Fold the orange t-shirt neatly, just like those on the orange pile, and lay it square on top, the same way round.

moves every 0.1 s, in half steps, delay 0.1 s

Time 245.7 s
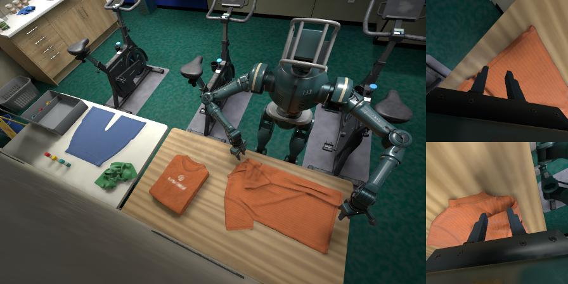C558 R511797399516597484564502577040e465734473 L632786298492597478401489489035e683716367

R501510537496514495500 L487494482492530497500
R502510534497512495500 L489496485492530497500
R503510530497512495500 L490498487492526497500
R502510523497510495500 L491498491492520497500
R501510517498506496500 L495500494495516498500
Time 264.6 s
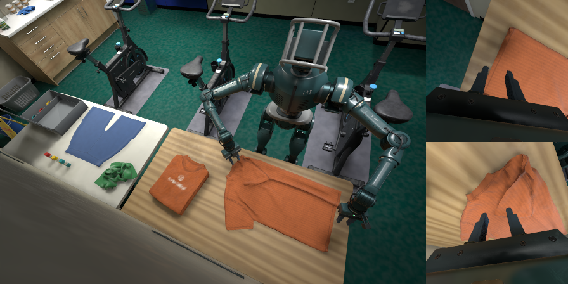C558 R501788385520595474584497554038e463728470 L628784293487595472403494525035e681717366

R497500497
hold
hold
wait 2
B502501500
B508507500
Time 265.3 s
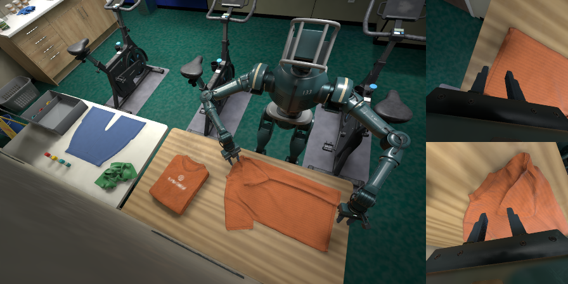C558 R500788384519595475585497552041e463727469 L628784293487595472403494525035e681717366

B517515501
B526523501
B532528501
B534529501
B532527501
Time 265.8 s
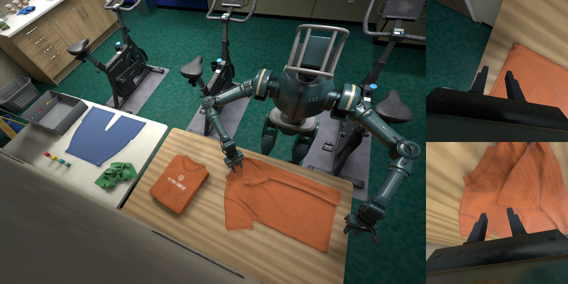C558 R505788369519595475585497553041e467727456 L633784278487595472403494525035e685717353

B526521501
B516514500
B506505500
hold
hold
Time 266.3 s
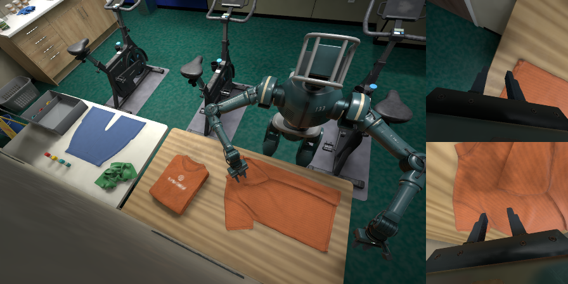C558 R509788356519595475585497553041e471727441 L637784266487595472403494525035e689717339

R500500500
L501502497
hold
hold
hold
R499500498
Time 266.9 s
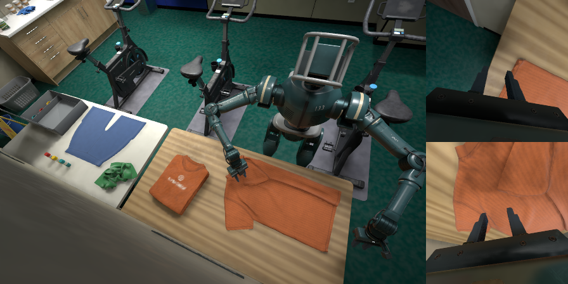C558 R509788357519595475585497553041e471727441 L636784266487595472403494525035e689717339

R497500493498502501500 L497500499500496500500
R494498483497504499500 L491500500500490500500
R491498471495508498500 L486500498499484498500
R486498460492510497500 L481500498499478498503
R481498454490512498500 L479500497500472500500
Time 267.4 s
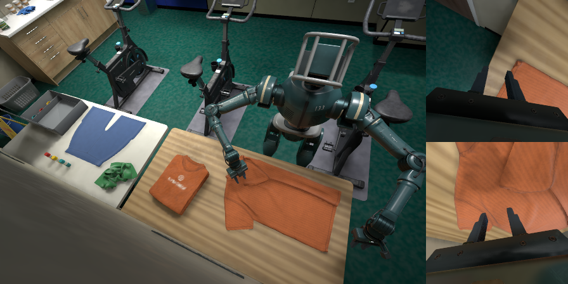C558 R508788353519594473587497550041e472728439 L635784266489595471402495518035e687717338

R481496449490512498500 L475500498502470499500
R481494445488514499500 L474500496501468497500
R481494443488514499500 L472500497501468497500
R479496444488514499500 L472502497499468498500
R480496446488514499500 L473500499499468498503
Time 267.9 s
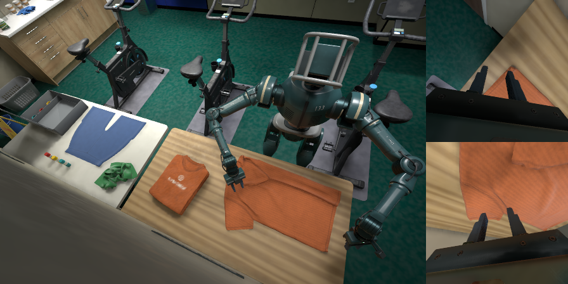C558 R503787339517591462592500540041e474730433 L628784265499596470401496490038e680717335

R480496446488514499500 L475500498499468498500
R480496446488514497503 L475500498499468498500
R480496446489514496500 L473500499502468499500
R479496444490514498500e512498468 L473500499502468499500
R479494444488514499500e513500470 L472500497499468498500
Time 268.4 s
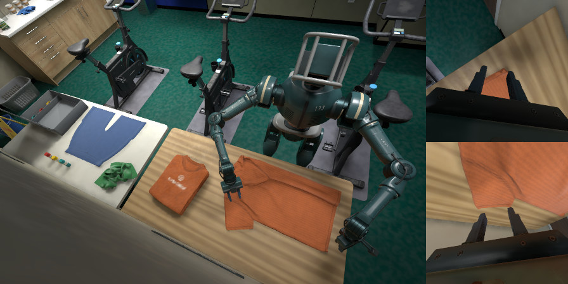C558 R497786324514586451596500528044e477733426 L621784265509595472408497461041e669718331

R480494446488514499500e515504471 L473500499499470498500
R480496446488514499500 L473500499501470497500
R480494446488514499500 L473500499501468497503
R478496446488514499500 L473500499499468498500
R478496446488514499500 L473500499499468498500
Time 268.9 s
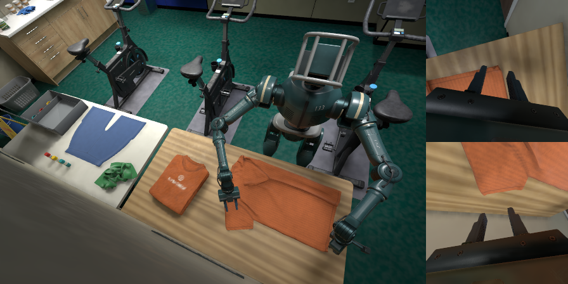C558 R492784309508580441599501515044e481734417 L614784264519595477423499436045e656719329

R482496451490512498500 L476500500500472500500
R484496459492510497500 L478500501500476500500
R488496468493508499500 L485500500499482498500
R492498477496506500500 L489500500499488498500
L496500500500494500500
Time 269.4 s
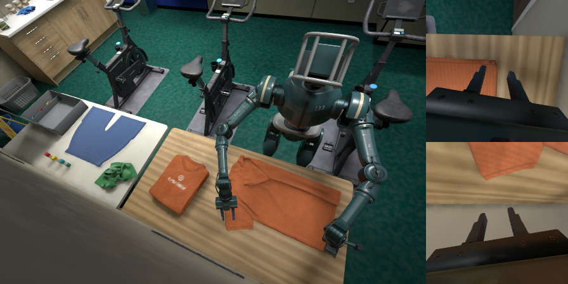C558 R488783298504576435600500505044e487735409 L608784264524595482440500420044e644720329

R498500496498502501500
hold
hold
hold
R500508500e498504501 L500510500e497508499
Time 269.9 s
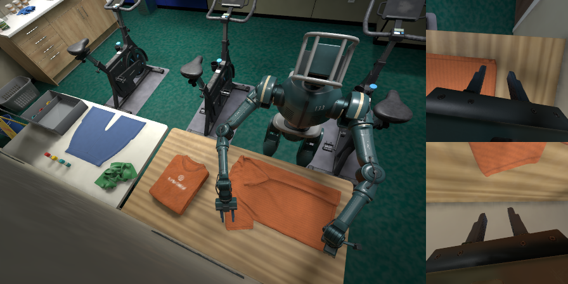C558 R487783296502574433600500503044e488735408 L607784264525595483444500417044e642720329

R500522500e498520501 L500524500e497522499
R498538501e500536500 L500538500e497536499
R500550500e502544499 L499548498e495544502
R500546500e502542499 L500546500e496542500
R500540500e500538500 L500540500e498538501
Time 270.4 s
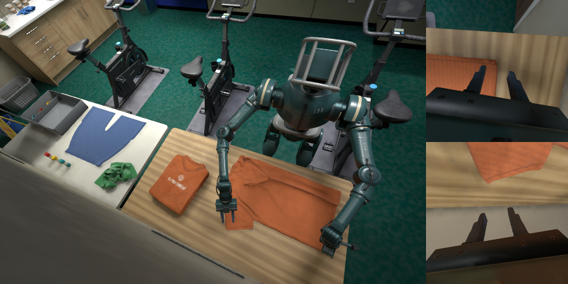C558 R487791296502574433600500503044e488741408 L607792264525595483444500417044e642727329

R500534500e498534501 L500534500e500536500
R500536500e500536500 L500536500e500538500
R500536500e500536500 L500536500e500536500
R500536500e500536500 L500534500e500534500
R500534500e500536500 L500534500e500536500
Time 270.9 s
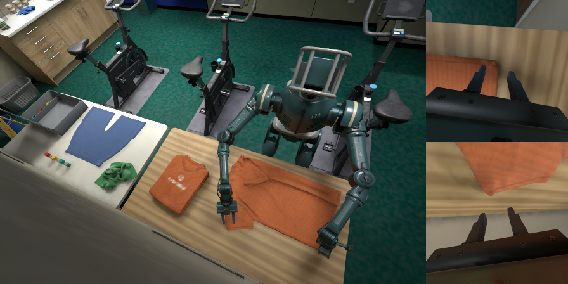C558 R487801296502574433600500503044e488751408 L607802264525595483444500417044e642737330

R500528500e498534501 L500530500e502532499
R500516500e496524500 L500518500e504522498
R500504500 L500504500
hold
hold
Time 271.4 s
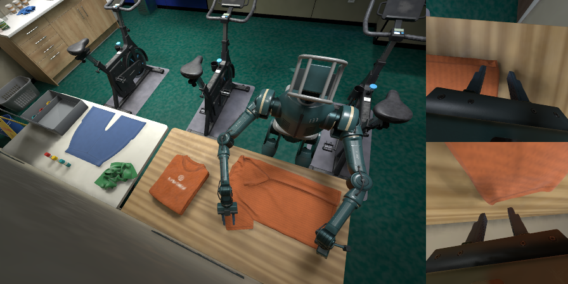C558 R487807296502574433600500503044e488758408 L607808264525595483444500417044e642743329

hold
R500506500 L501504502
R498508501 L501508502
R498514501 L503512501
R498518501 L503516503
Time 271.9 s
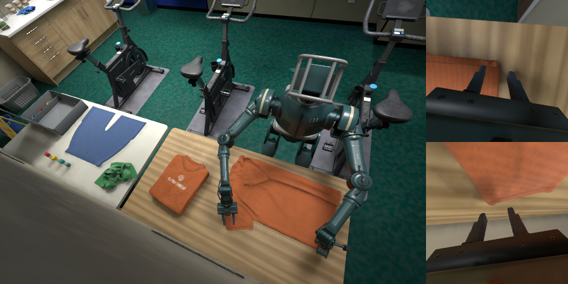C558 R487808296502574433600500503044e488759408 L608809264525595482444500417044e642744329

R496522502 L503520503
R496524502 L503522503
R496524502 L503520503502498499500
R498520501 L504518505
R498514501 L502514504
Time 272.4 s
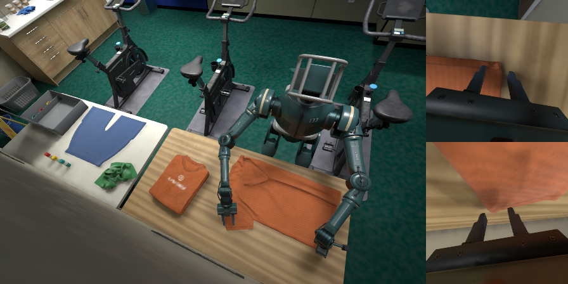C558 R486813296502574433600500503044e489761408 L609814265526595483444500417044e642746330

R500510500500498500500 L501510502
R498506501 L500504500
hold
hold
hold
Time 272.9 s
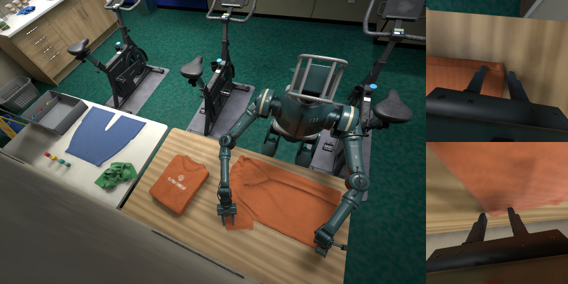C558 R486816296503574433600500504044e490762408 L609816265526595483444501417044e642747330

hold
R499502498 L500502500
R501504497 L502504499
R500504496 L502506499
R500504496 L502506499
L500506500
R501502497 L502506499
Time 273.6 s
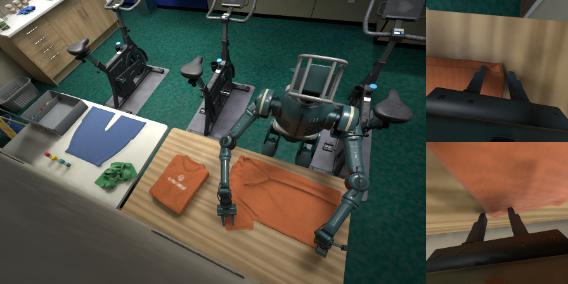C558 R485816296503574433600500504044e491762407 L609817265526595483444501417044e642747330

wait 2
L500502500
hold
R500502500
R500506500
R501510497 L502504499
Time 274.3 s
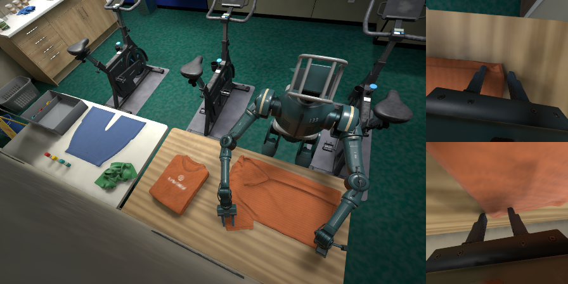C558 R485817295503574433600500504044e491762406 L609817265526595484444501417044e642748330

R501510497 L502506499
hold
R500512500
hold
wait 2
R500510500503500501492 L502506499499500498492
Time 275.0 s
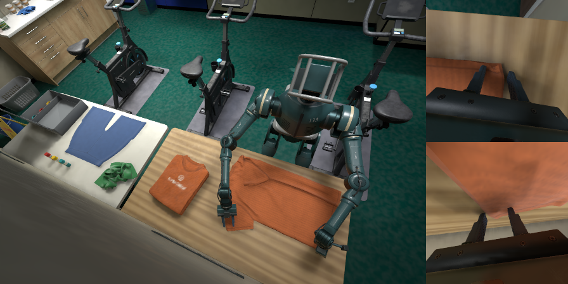C558 R486817295503574432600500504044e492763406 L609817265526595483444501417044e642748330

hold
L499506498
L499506498500500500497
hold
R496512500 L499508498
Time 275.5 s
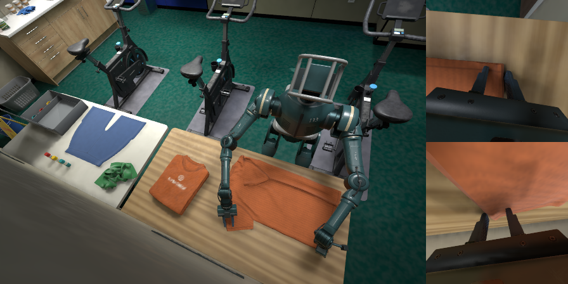C558 R486817295503574433600500504036e492763406 L610817265527595483444501417034e641748330

R496512500503502501490 L499508498499500503493
hold
L501506497500500500500
hold
R496512502503500501490 L499508498500500500490
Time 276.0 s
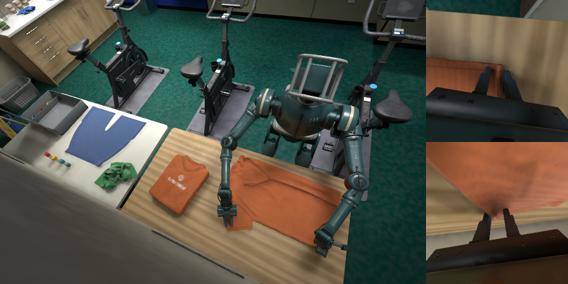C558 R486817295503574433600499504026e492763405 L609817265526595483444501417027e642748330

R496512502503500501490
hold
L499506498
R496514502503500501492 L499506498500500500491
hold
R496514502 L498508496
